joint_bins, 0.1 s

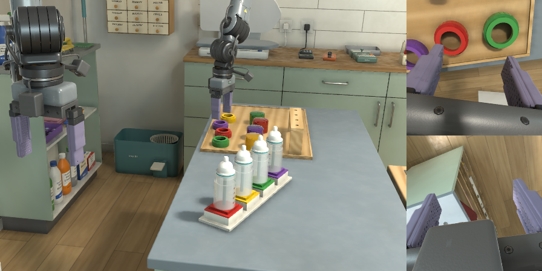R joints 1 1 30 114 0 -116 40, 369 -436 282, 0 0 -100, -94 -35 0, 94. L joints 46 79 -123 117 -16 -34 -64, 125 392 107, 0 0 -100, 18 -98 0, 74. Torso joints 718. Base. Camera 1056 -884 605, -58 74 -35, 78 63 2

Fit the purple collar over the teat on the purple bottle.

128 128 128 128 128 128 128 255 122 132 125 121 139 137 124 201 128 128 128 128
